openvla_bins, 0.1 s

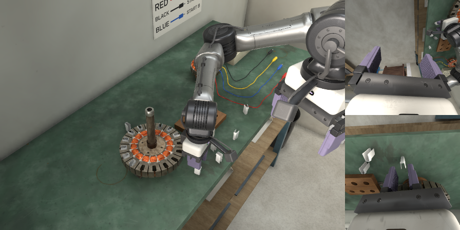R 70 126 870, 0 73 69, -50 59 -63, 26. L 224 18 518, 0 73 68, -52 -58 63, 94. Base. Camera 746, 0 -73 -68

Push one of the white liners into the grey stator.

128 128 128 128 128 128 70 128 128 128 128 128 128 255 128 128 128
